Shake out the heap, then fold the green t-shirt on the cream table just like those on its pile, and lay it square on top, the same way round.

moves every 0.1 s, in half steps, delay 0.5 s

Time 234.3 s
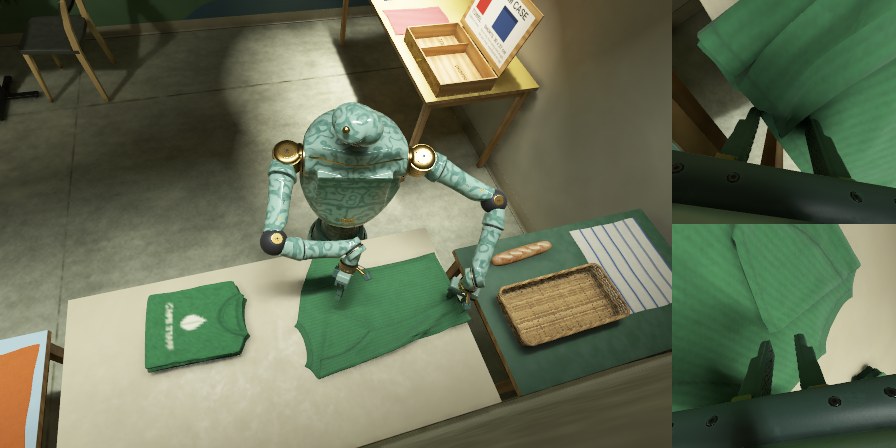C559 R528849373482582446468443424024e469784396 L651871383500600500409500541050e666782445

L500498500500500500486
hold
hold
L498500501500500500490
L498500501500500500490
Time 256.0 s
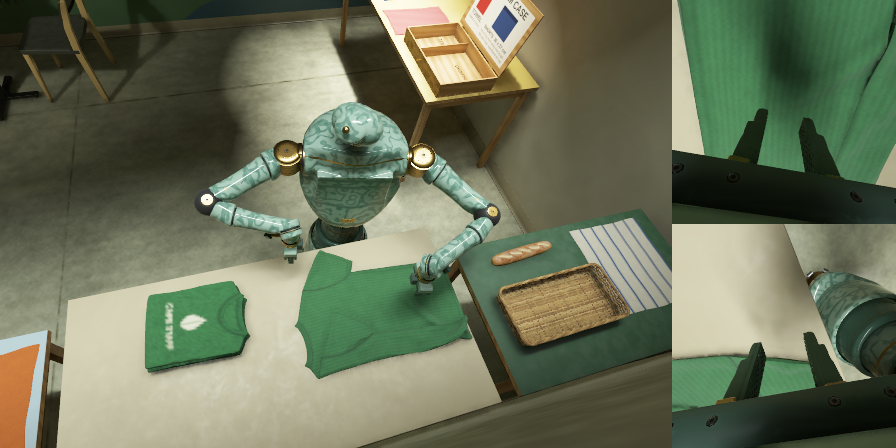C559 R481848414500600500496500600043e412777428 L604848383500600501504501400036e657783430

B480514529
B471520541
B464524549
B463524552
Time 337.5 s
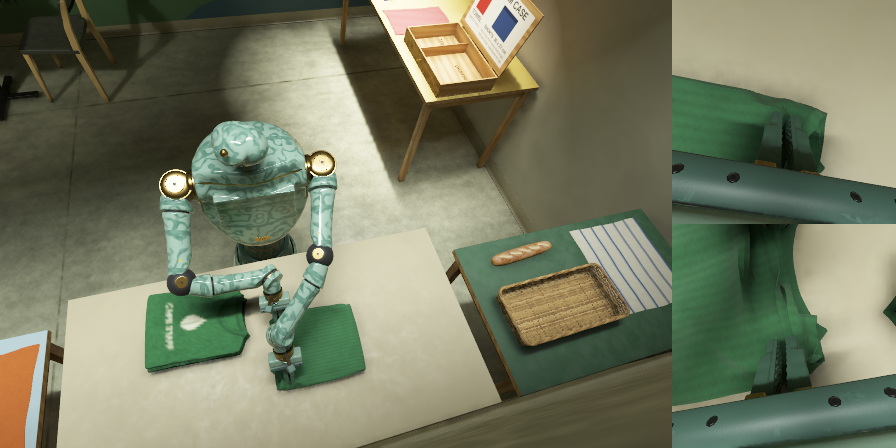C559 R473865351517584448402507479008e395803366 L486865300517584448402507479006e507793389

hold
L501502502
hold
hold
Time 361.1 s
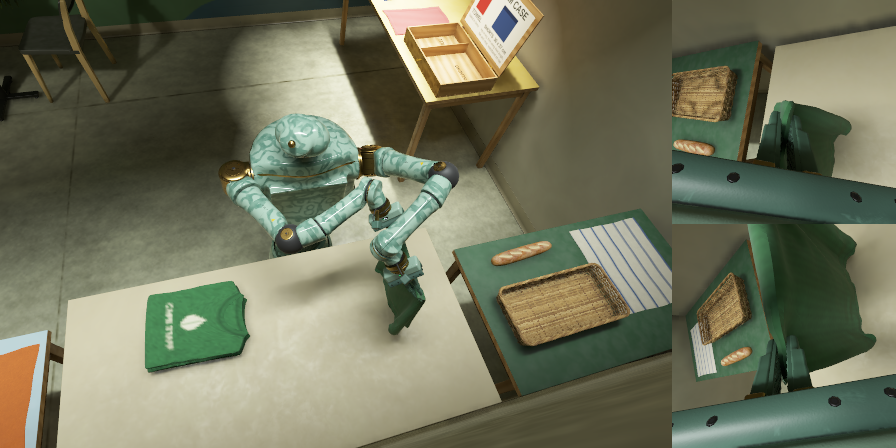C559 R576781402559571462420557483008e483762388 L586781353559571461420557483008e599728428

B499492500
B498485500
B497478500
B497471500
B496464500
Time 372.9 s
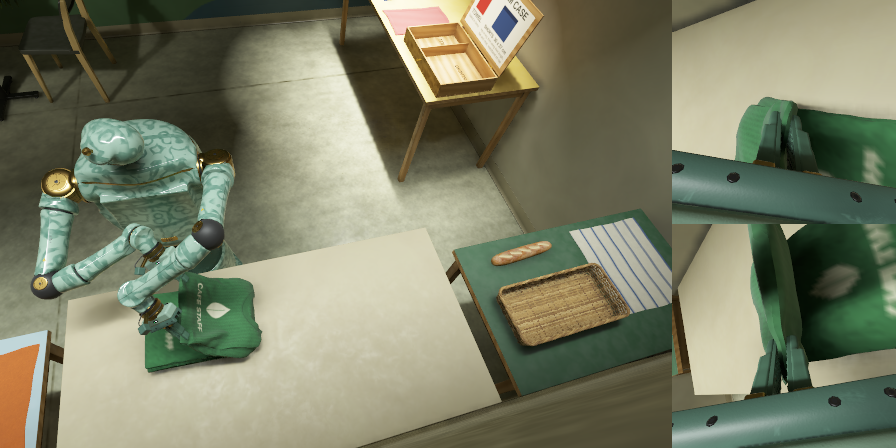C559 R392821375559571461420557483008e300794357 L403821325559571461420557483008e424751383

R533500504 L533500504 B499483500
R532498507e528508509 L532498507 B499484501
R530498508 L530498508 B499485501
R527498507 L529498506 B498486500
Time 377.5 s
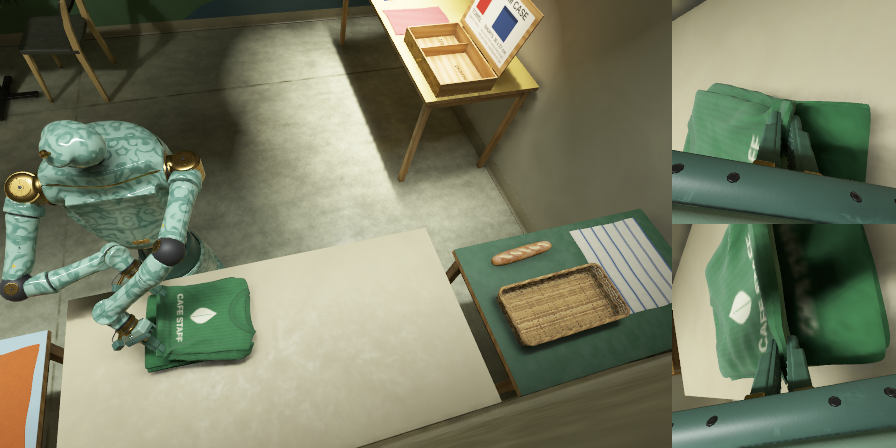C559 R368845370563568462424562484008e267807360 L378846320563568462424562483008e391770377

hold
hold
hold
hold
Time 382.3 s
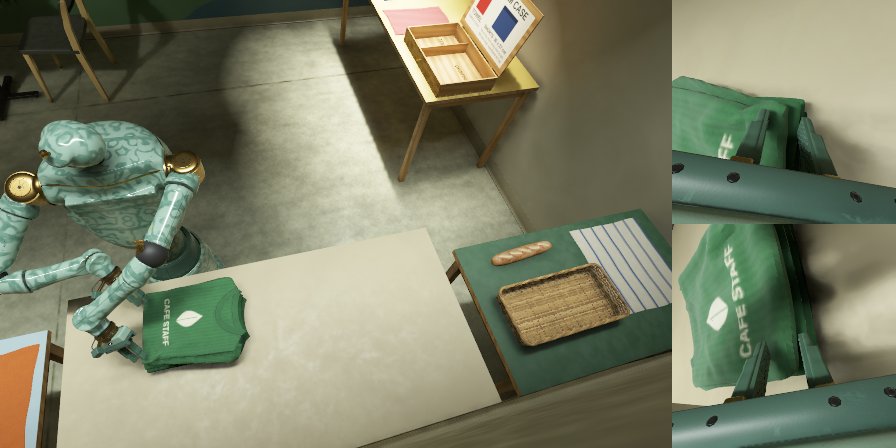C559 R350850364557572461419555482033e250802361 L359850314557572461418555483032e376779379

R501474502497500511500 L500474500497500511500
R503470501499502510500 L501470502497500511500
R504466500499502510500e528470481 L503466501497500511500
R504466502499500510500e529466483 L505466501499500510500
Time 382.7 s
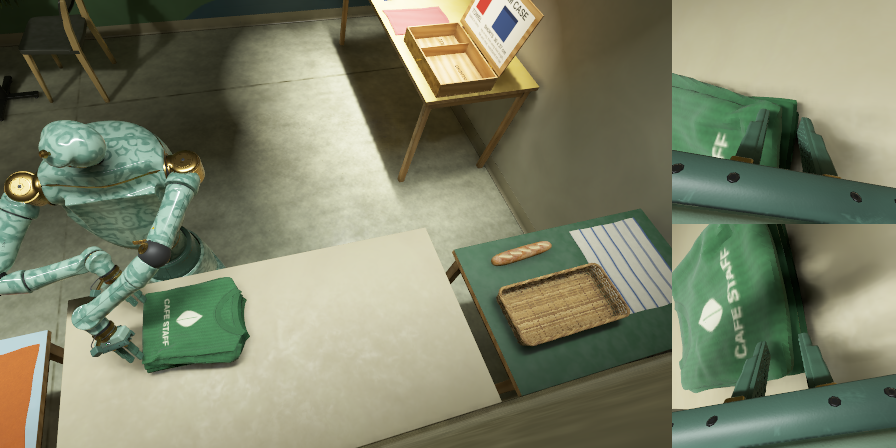C559 R348848364552576460414548482033e252800359 L357849314551576459414548482032e379777378

R505466501498500508500 L507466503498500508500
R505468501498500508500 L507468503500500507500
R505476501 L505476501500500504500
R505484501499500503500 L503486501499500503500
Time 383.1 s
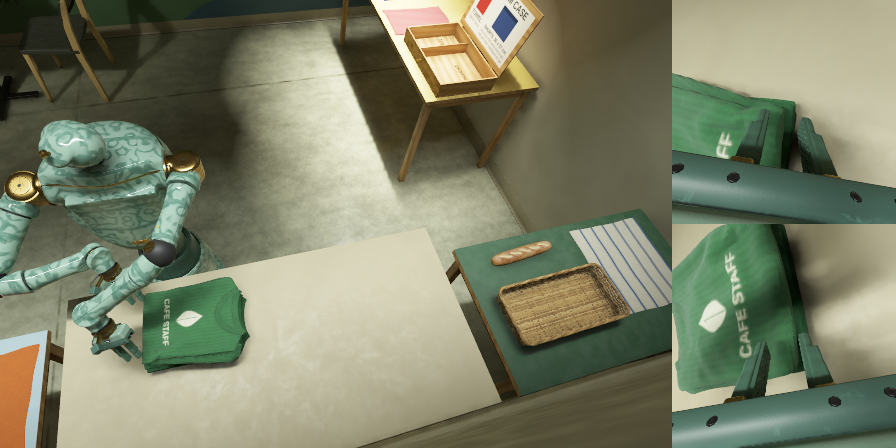C559 R348844363546578459411542481033e257796356 L357845314546579458411542481032e385772377

hold
hold
hold
R504492502499500503503 L505492501501500502503
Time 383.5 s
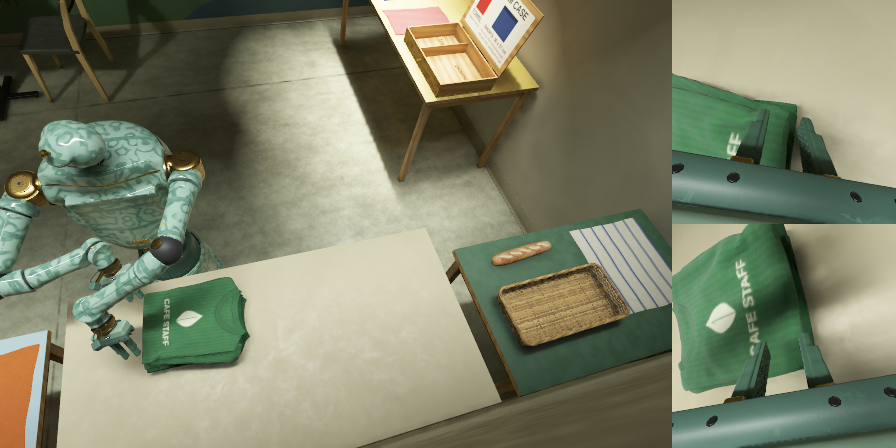C559 R348837364541581457409536481033e262790353 L358838314540581457408535481032e392767377

R511482503499500503511 L513482502499500503511
R524466504499500505500 L523466500499500505500
R533452508500500507512 L534452498500500507512
R541438510499500510500 L543438498498500508500
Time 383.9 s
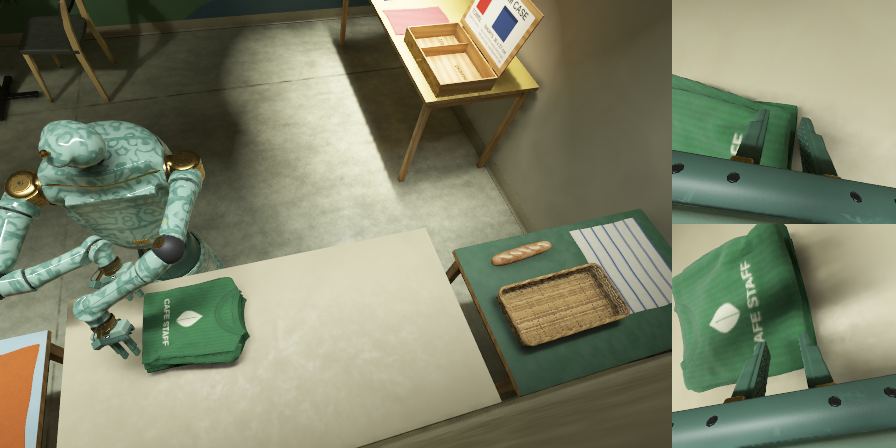C559 R349834364539581457408534481033e264788352 L359835314539581457408533481032e393766377

R546430510497500511511 L548432499499500510512
R548428511497500511500 L550428498497500511500
R548428511497500511512 L550428498497498511511
R548426511499500510500 L548426499499498510500
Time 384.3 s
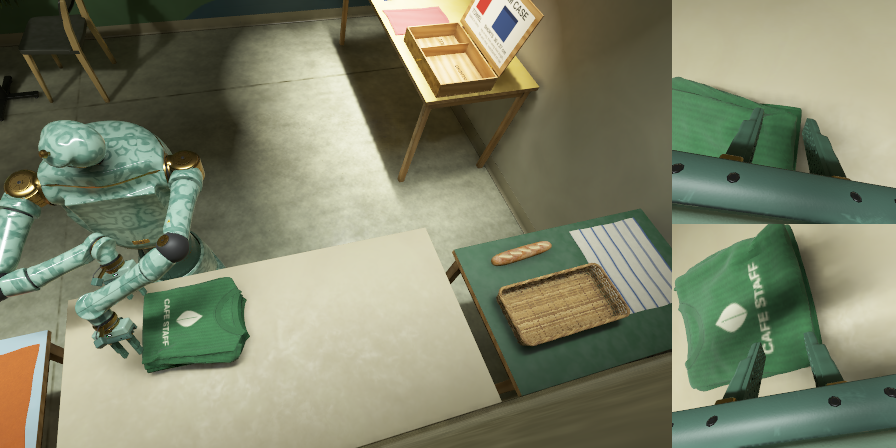C559 R352829364537582457407531480056e268785351 L362830314536582456407531481055e397763378

R547428512499500510509 L548428499499500510509
R542436512499500510500 L546436498499500510500
R536444509498500508500e543454521 L538446498500500507503
R525458506499500505500 L527460498499500505500
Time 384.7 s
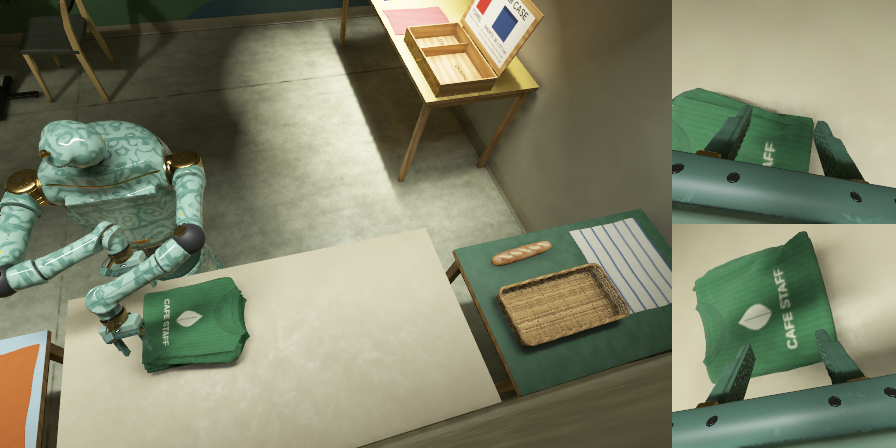C559 R361817366531584455405524480067e283770350 L371818314531584455405524480067e410755381

R515474505499500503500 L513474499
R507488500 L505488501
R503496501500500500503 L503496501
hold
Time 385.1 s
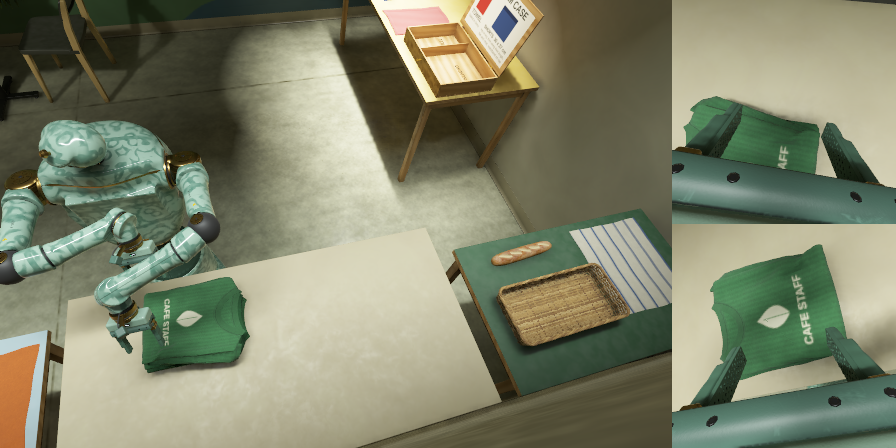C559 R371801369523586454403516480088e296755354 L382802313524586454403516480090e421748386

hold
hold
hold
L508500502499500503500
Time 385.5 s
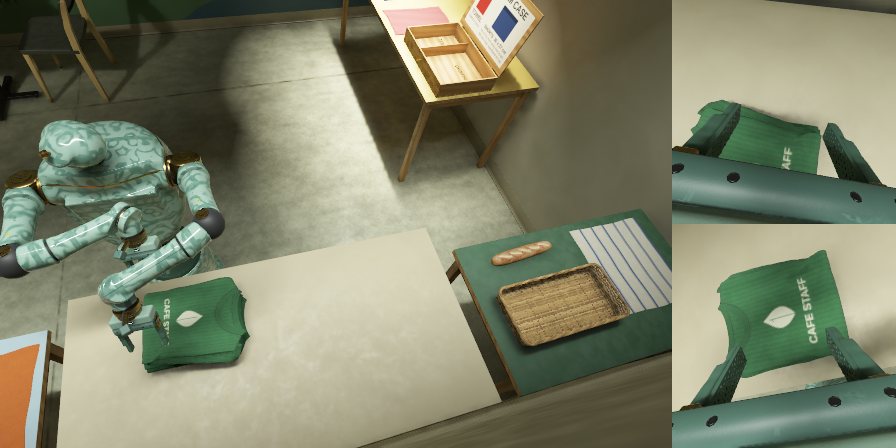C559 R374797369521586454403513480088e301750356 L385797313522586454403514480090e425746388

L522500501500500504497
L543504502500500507500
L562508502499498510500
L578512505499498514500
L585518505499500517497
L586524507499500517500
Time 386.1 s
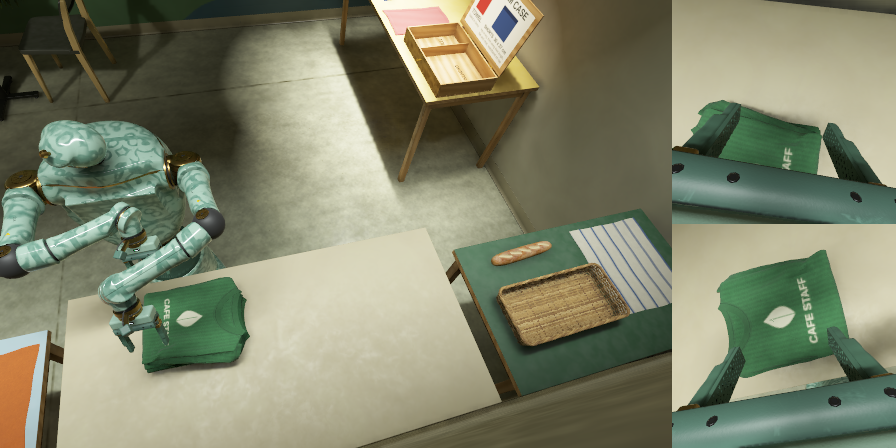C559 R374797369521586454403513480091e301750356 L386797313522586453403513480090e425746389

L583528506498500515500
L580530506498500515500
L577532508498500515496
L575534509498500515500
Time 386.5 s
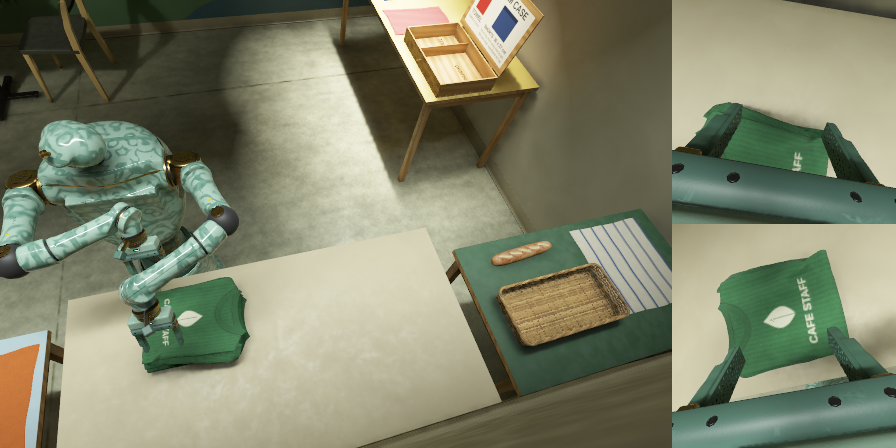C559 R374797369522586454403513480091e301750356 L398799313516587453402506479087e436749394

L571536509499500517500
L567540511499500517500
L563542511499500517500
L561550512500500519500
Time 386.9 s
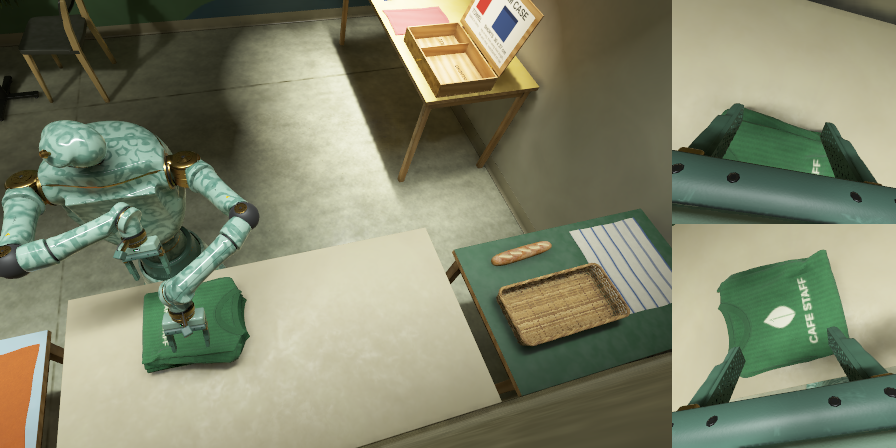C559 R374797369522586454403513480091e301750356 L413804314506588452402496479084e448757403

L558556512500500519500
L557564513500500519500
L552568513500500519500
L545566513499500517500
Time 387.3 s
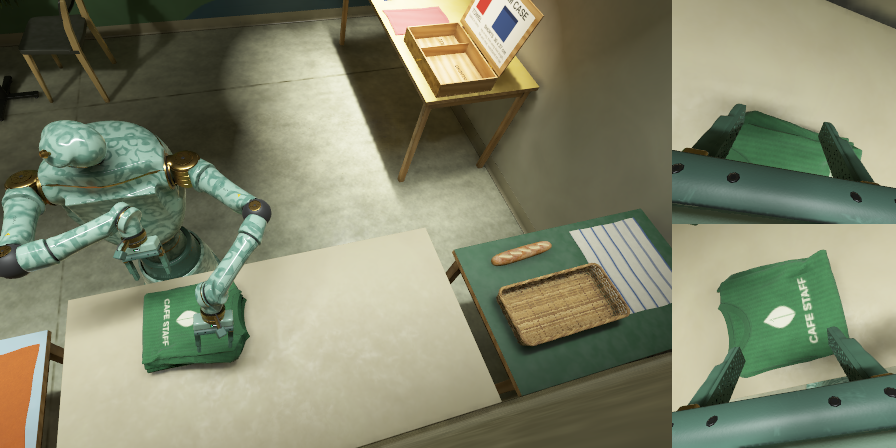C559 R374797369521586454403513480091e301750356 L430813316494587451404482480080e456765412

L537558511499500514500
L526542508499500510500
L515526505499500505500
L507512503499500503500
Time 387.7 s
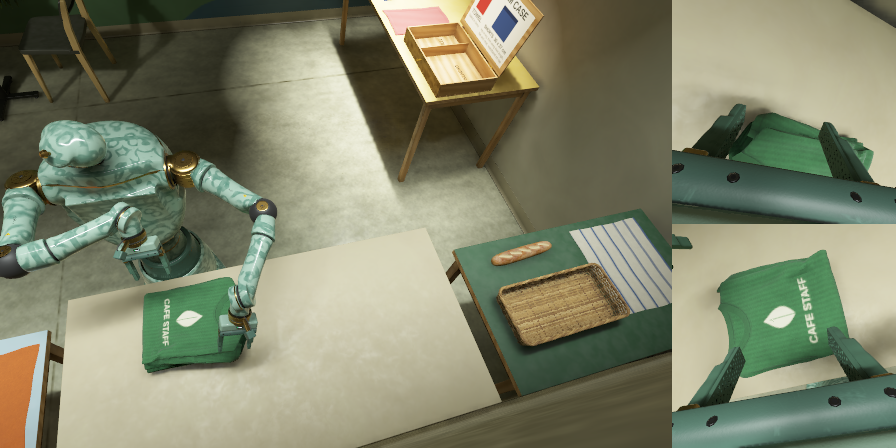C559 R374797369521586454403513480091e301750356 L443825319482585451407469480080e459773417

hold
hold
hold
hold
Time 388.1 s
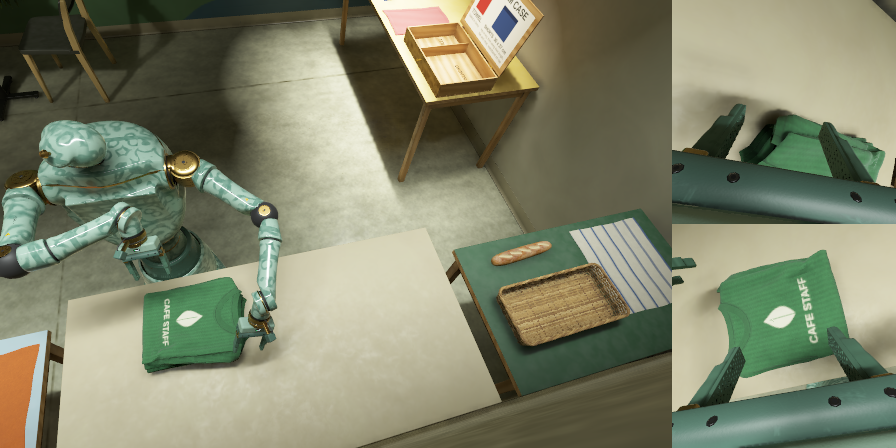C559 R374797369521586454403513480091e301750356 L451837321472583451411459480080e459780419

hold
B503500500
B507501500
B512502500
B516502500
B520503500
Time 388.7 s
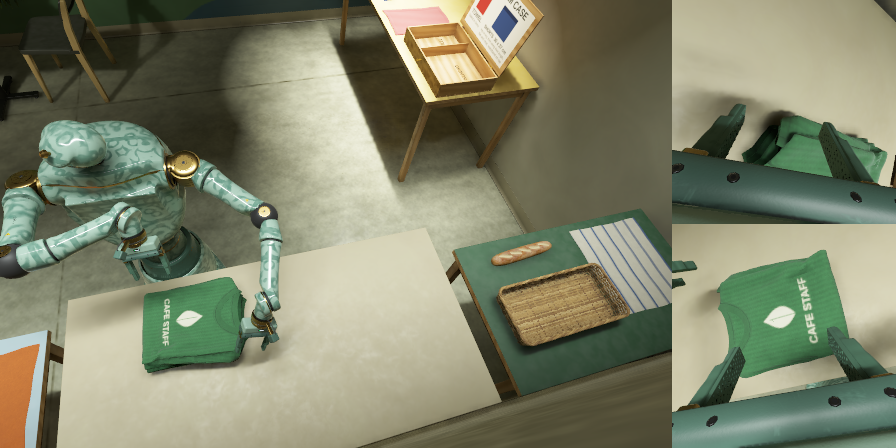C559 R374797369521586454403513480091e301750356 L452839321471582451412458481080e459781419

B522503500
B523503500
B523503500
B522503500
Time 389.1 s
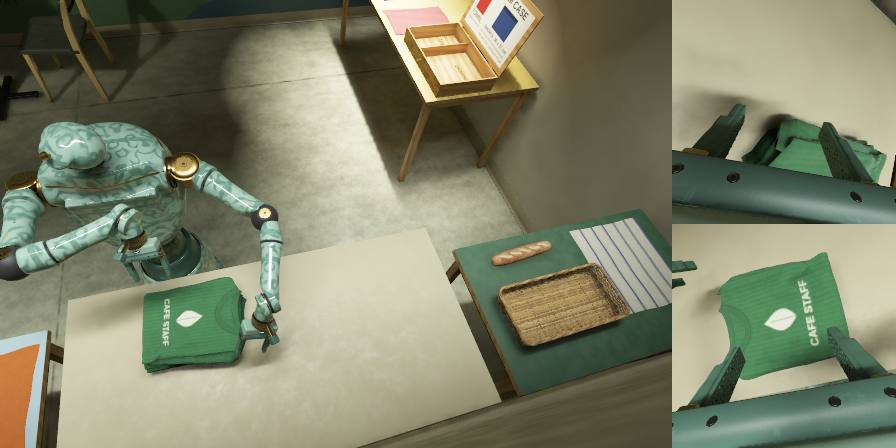C559 R375797368521586454403513480091e302750354 L453838319472582451412458481080e460781416

B519503500
B515502500
B511502500
hold
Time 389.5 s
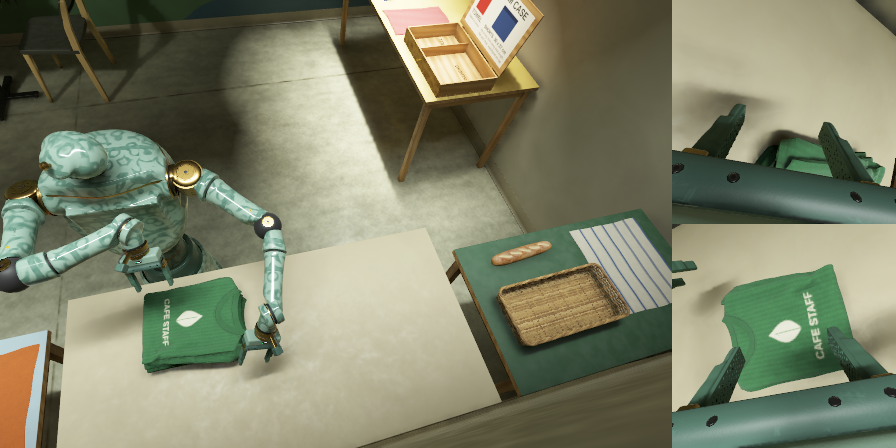C559 R378797359521586454403513480091e305750345 L456839310471582451412458481080e463781408

hold
hold
hold
hold
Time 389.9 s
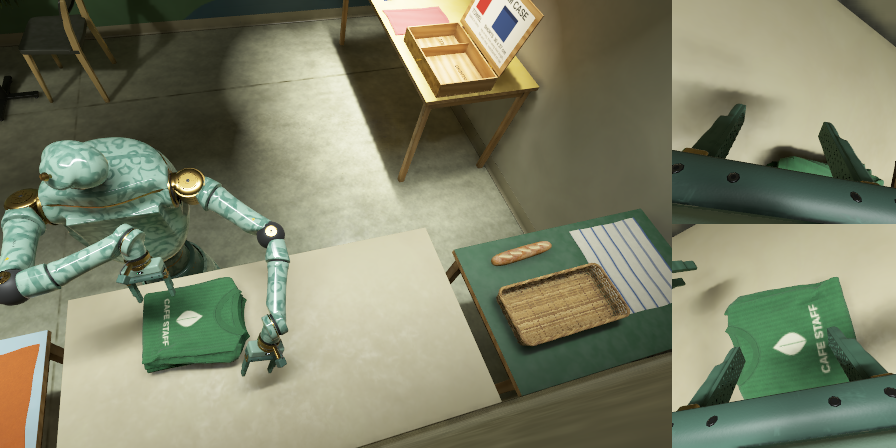C559 R382797351521586454403513480091e308750338 L459839302471582451412458481080e466781400

hold
hold
L494498501503500498500
L486500499507502496494
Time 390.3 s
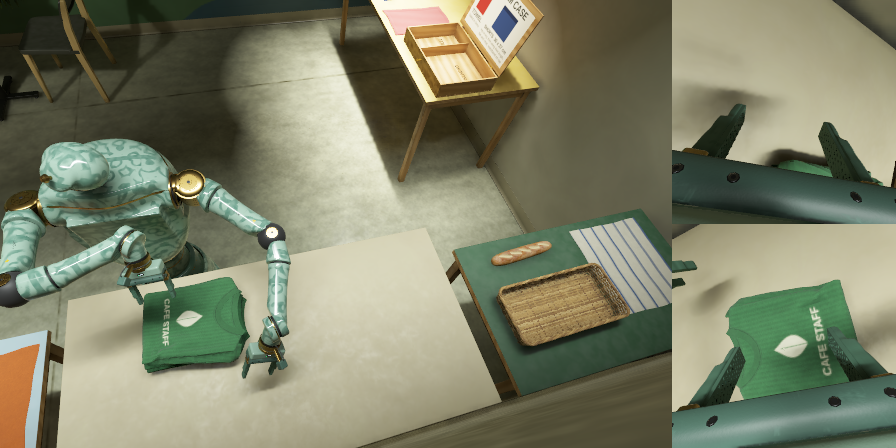C559 R382797350521586454403513480091e308750337 L460838301471582451412458481080e467781399

L470502497512502493500
L460504496520504490495
L452508498525504487500
L451510499528504485494
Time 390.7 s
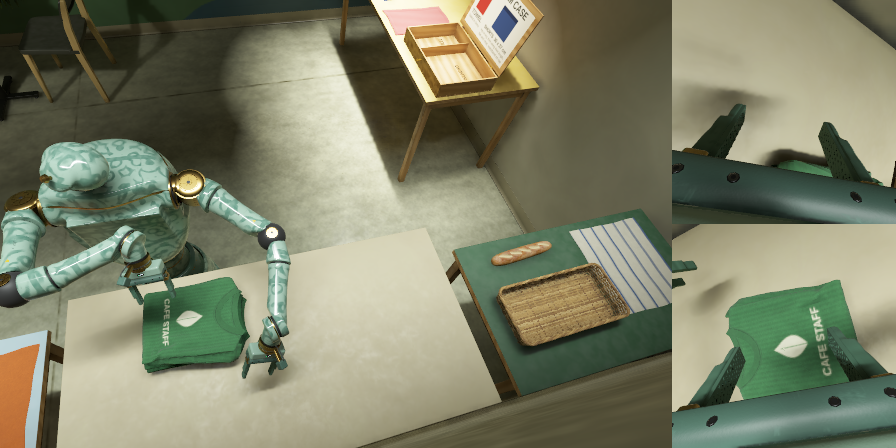C559 R382797350521586454403513480091e308750337 L460839301471582451412458481080e467781399

L452512501529504483500
L455512503529504483495
L458514504530506484500
L462516506530506484494
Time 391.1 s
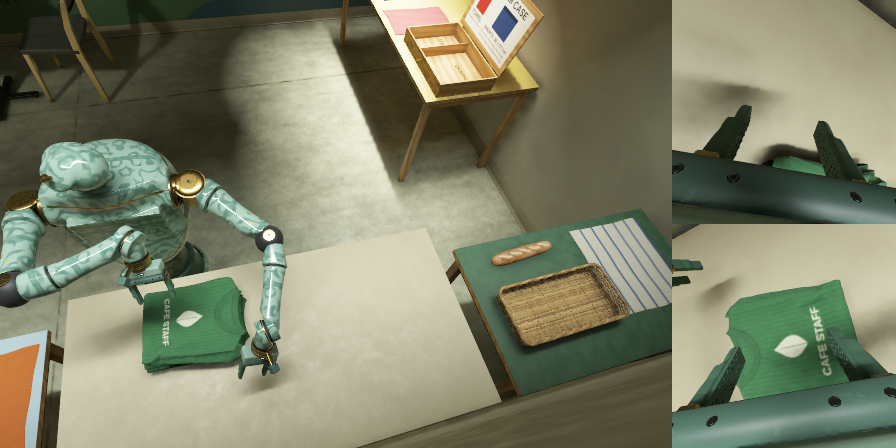C559 R382797350521586454403513480091e308750337 L454839301475587459409464479069e464779395

L466518509530504484500
L472520512529504483500
L474522511525504487500
L476526510517502494500
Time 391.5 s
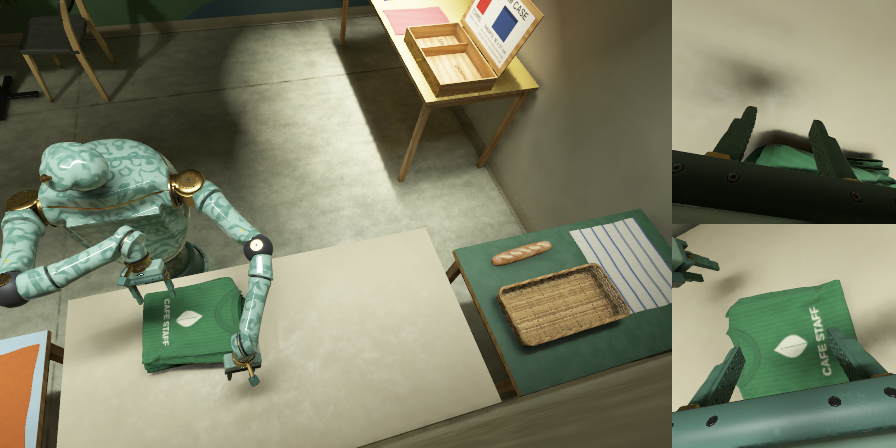C559 R382797350521586454403513480091e308750337 L446842301483596476406477475058e457776384

L478540511513502499500
L480552514510502501497
L482554513507500500497
L487550510505500501500
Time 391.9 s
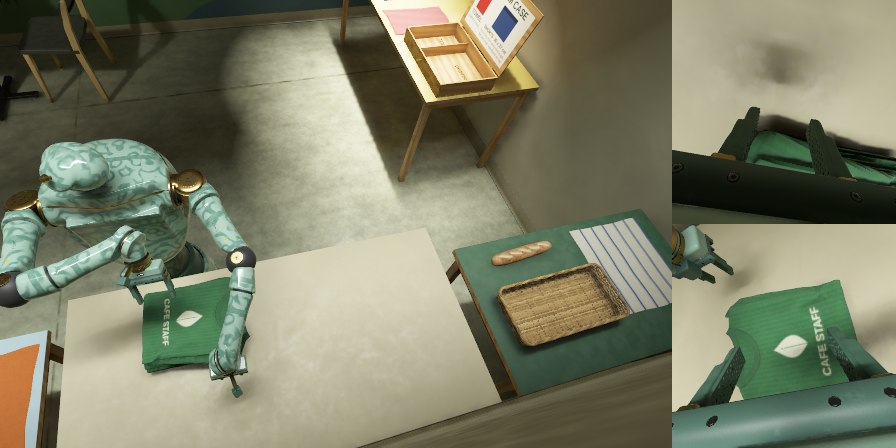C559 R382797350521586454403513480091e308750337 L438845302493600498403493475052e444775372

L492538510505500501500
L494522506
L499510503
hold
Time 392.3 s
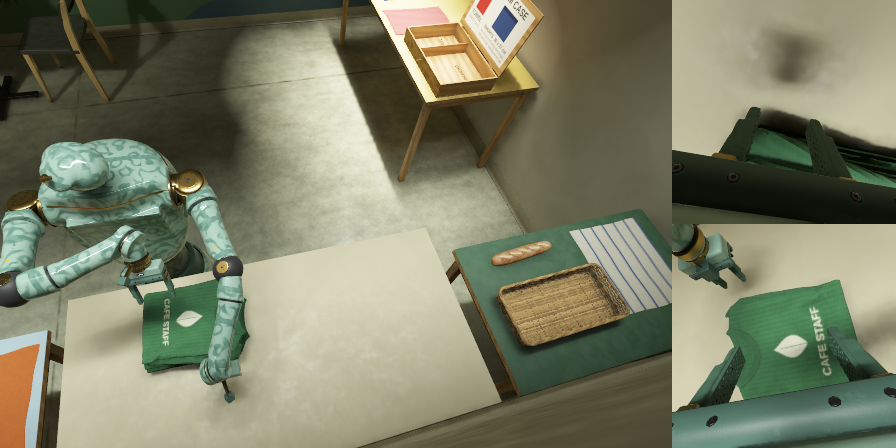C559 R382797350521586454403513480091e308750337 L433854304497599512403500477049e435779368

hold
hold
L498498501
L497498502
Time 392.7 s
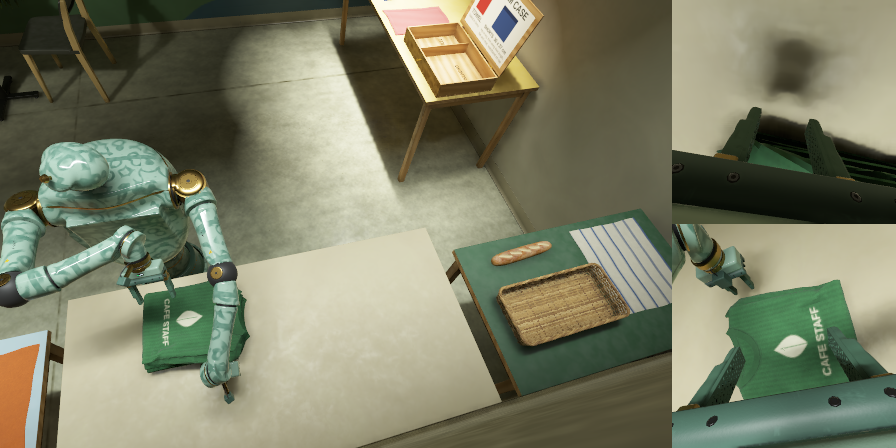C559 R382797350521586454403513480091e308750337 L431862306496599515403500477049e431785366

L493498504
L491500505
L490500506
L491498508
L491498508
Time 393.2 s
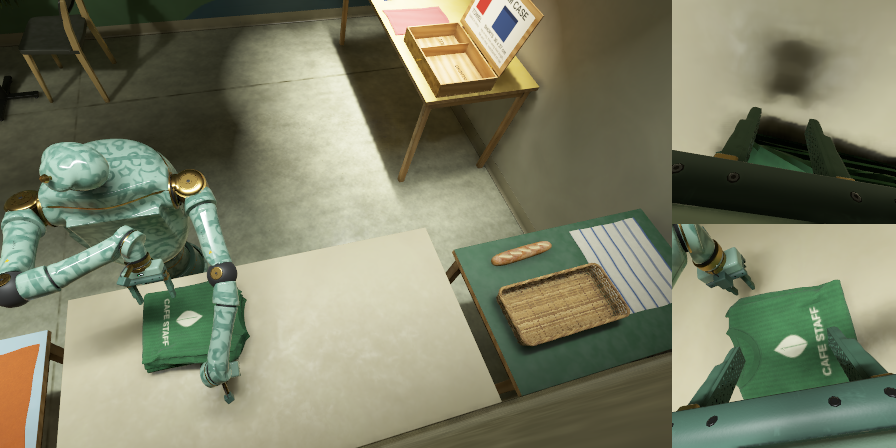C559 R382797350521586454403513480091e308750337 L431863306496599515403500477049e431785366

L490498511
L492498510
L495494510
L495492510
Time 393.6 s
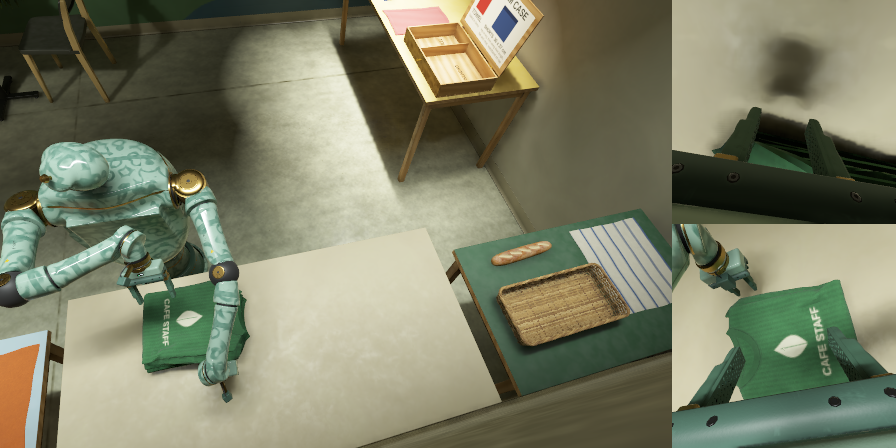C559 R382797350521586454403513480091e308750337 L429863307496599515403500477049e432785367

L496492509
L498492508
L498490508
L498488508
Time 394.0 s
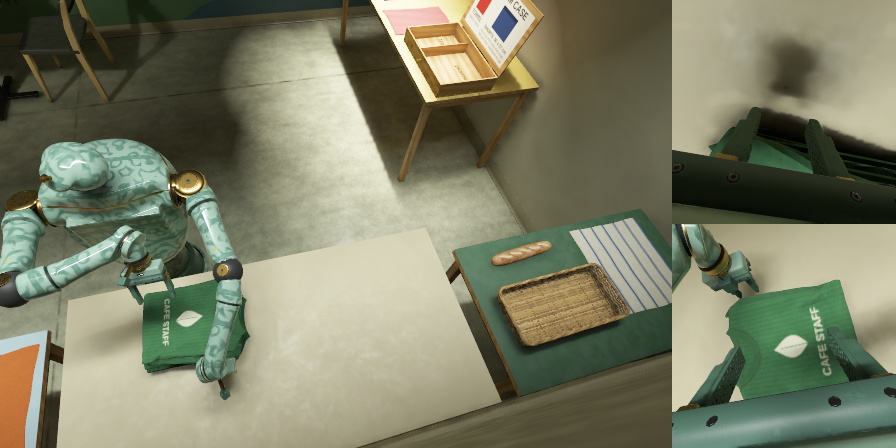C559 R382797350521586454403513480091e308750337 L427863309497599515403500477049e435784368

L496490509
L496492509
L496492509
L497492511
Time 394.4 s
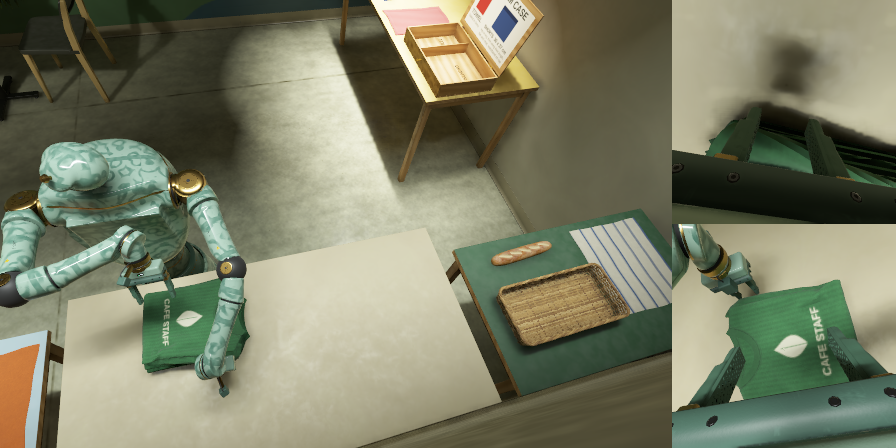C559 R382797350521586454403513480091e308750337 L427862311496599515403500477049e438782370

L498494513
L497494511
L497494511
L497494511
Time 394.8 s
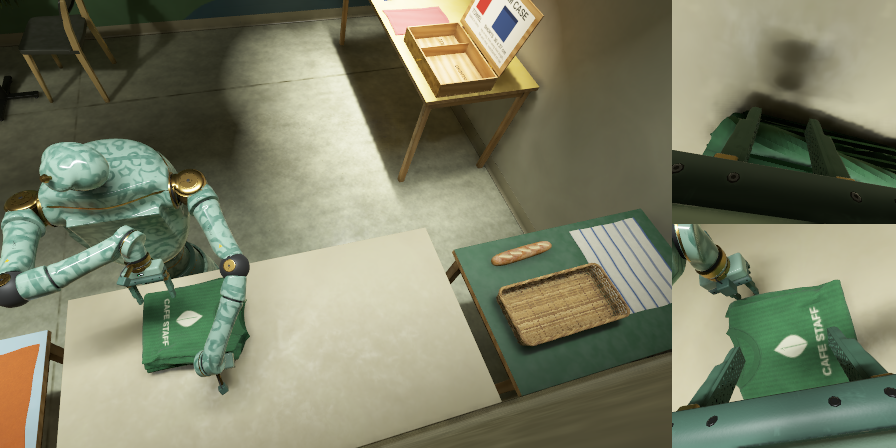C559 R382797350521586454403513480091e308750337 L426860312497599515403500477049e440781371

L496496512
L496496512
L497496511
L497496511
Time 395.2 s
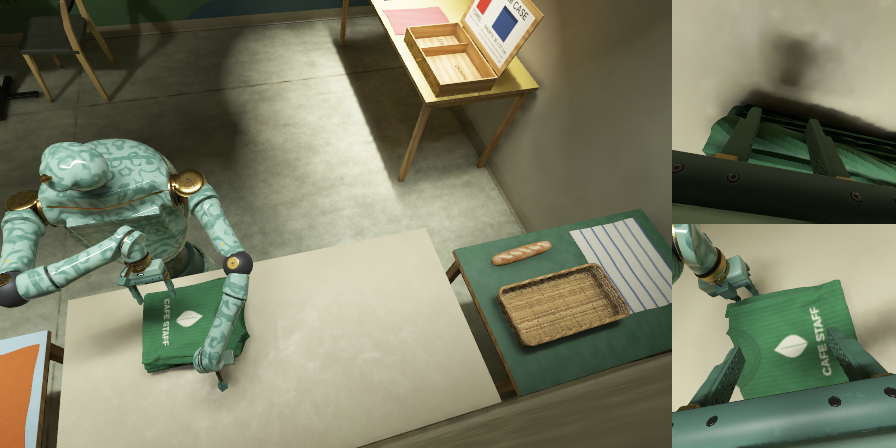C559 R382797350521586454403513480091e308750337 L425858315497599515403500477049e443780372

L497496511
L496496509
L497498507
hold
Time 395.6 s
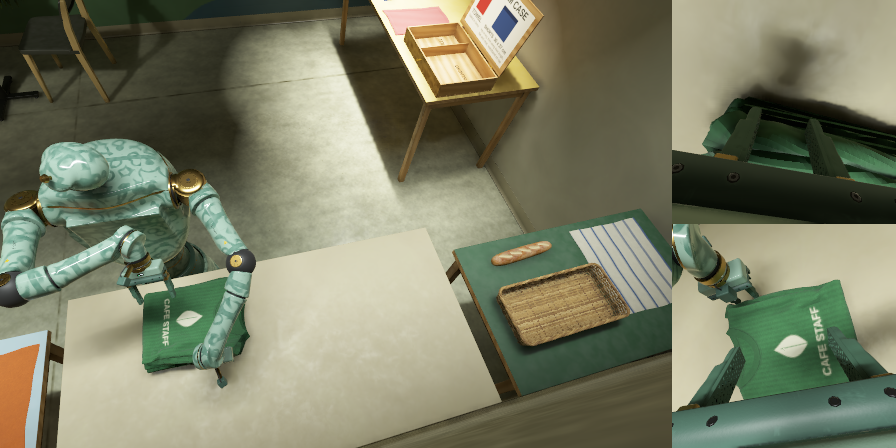C559 R382797350521586454403513480091e308750337 L425858317496599515403500477049e445779374

hold
hold
hold
L502498499
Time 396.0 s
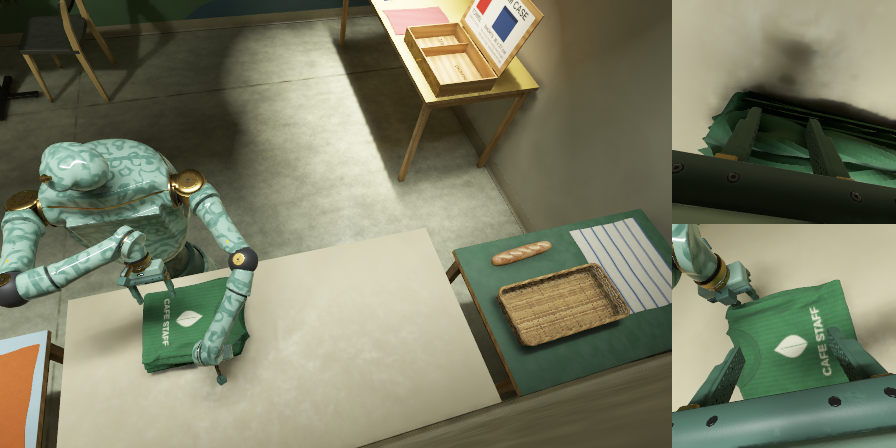C559 R382797350521586454403513480091e308750337 L424857319497599515403500477049e447778375

L503498493
L506500483
L508500474
L508498470
L509498469
L508496467
L506494466
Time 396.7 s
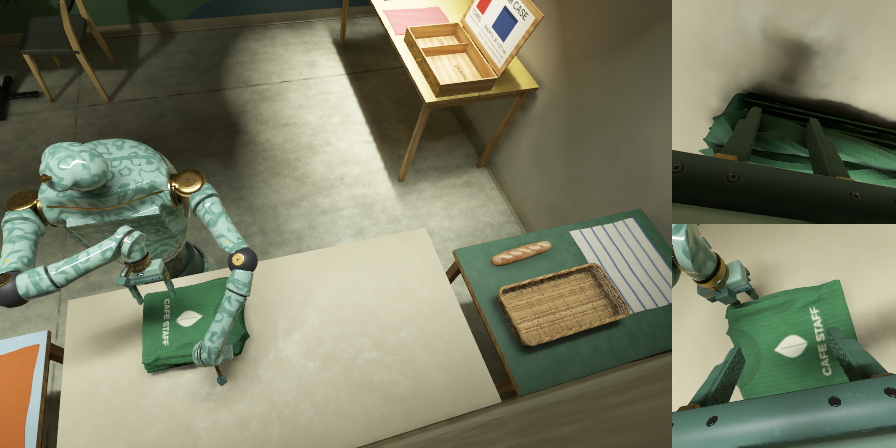C559 R382797350521586454403513480091e308750337 L425857318496599515403500477049e447778375

L502492468
L500490472
L499490479
L499492487
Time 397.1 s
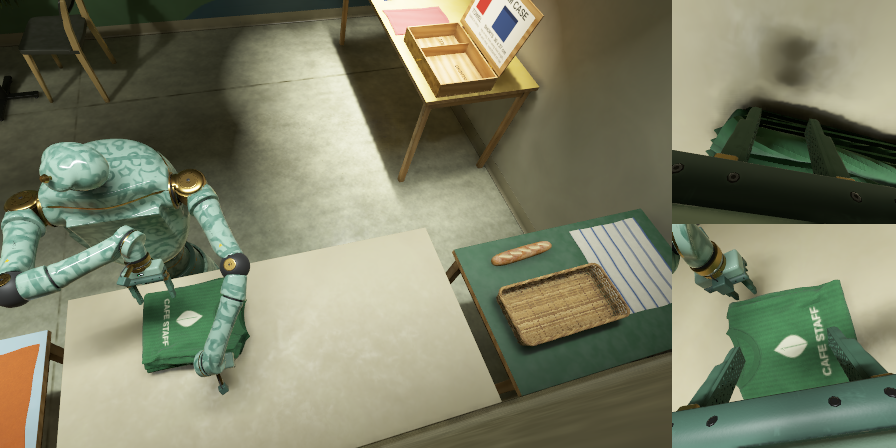C559 R382797350521586454403513480091e308750337 L426857312496599516403500477049e441779371

hold
hold
hold
L500500500500500500504
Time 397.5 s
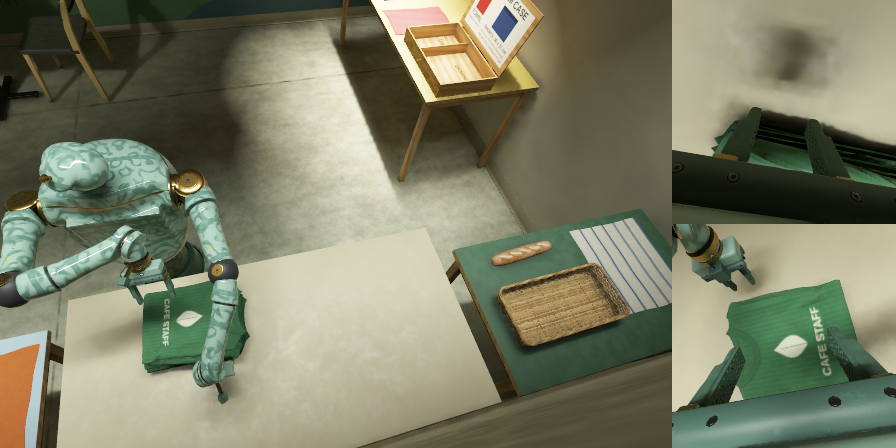C559 R382797350521586454403513480091e308750337 L427855305496599515403500477049e432780366

L499504503
L499506505500500500510
L499508505
L497508507
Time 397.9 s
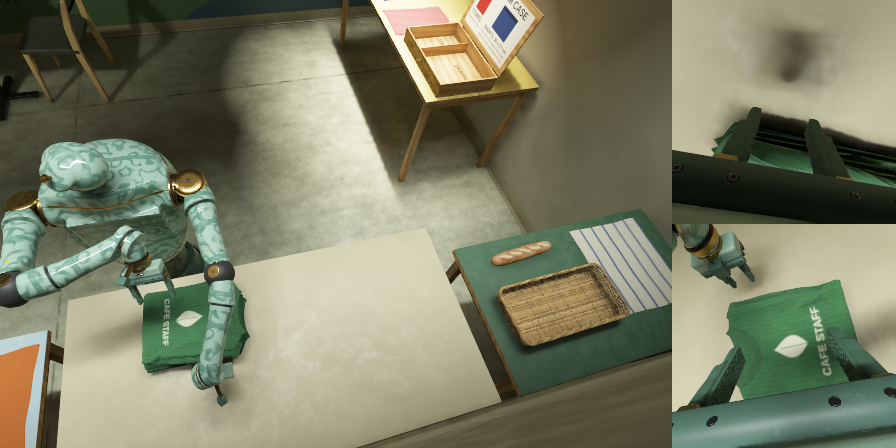C559 R382797350521586454403513480091e308750337 L427855304496599515403500477049e430781365

L497510507500500500512
L497508507
L496508509500502500500
L498506508
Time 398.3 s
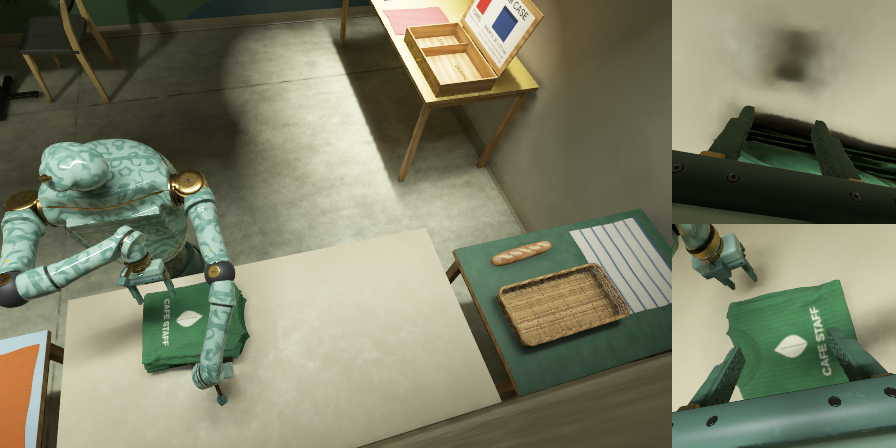C559 R382797350521586454403513480091e308750337 L427856304496599515403500477063e430781365

L498508508500502500513
L498506508
L496506509
L497504511
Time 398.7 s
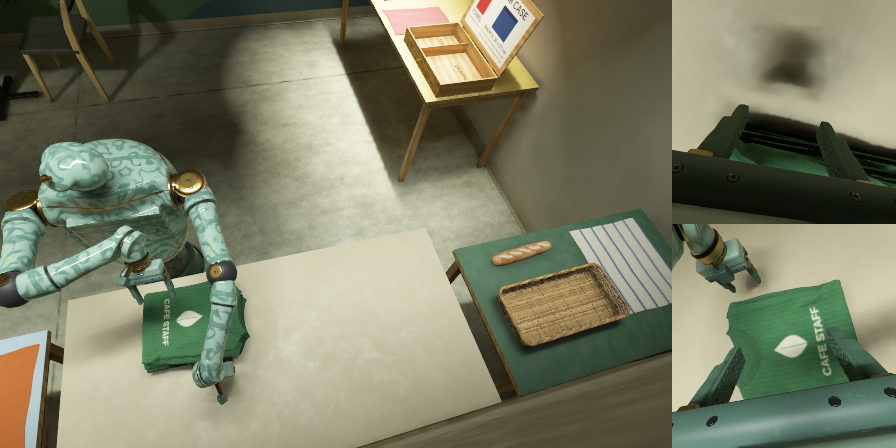C559 R382797350521586454403513480091e308750337 L426858305496599515403500477075e431782366

L496504512500502500512
L497502511
L496500512
L496498512500502500500
